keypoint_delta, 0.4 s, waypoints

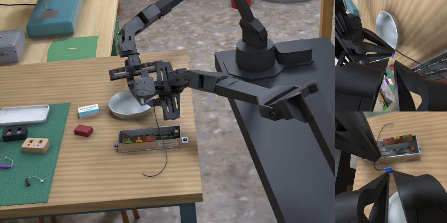R -148 824 1307, 13 78 -62, -98 2 -19, 7. L -127 798 1272, -62 59 52, 10 72 -69, 11. Camera 899, -5 55 83, 100 9 0

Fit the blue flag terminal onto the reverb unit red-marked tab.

R500500500493500499507500501 L484515512504505500499504498
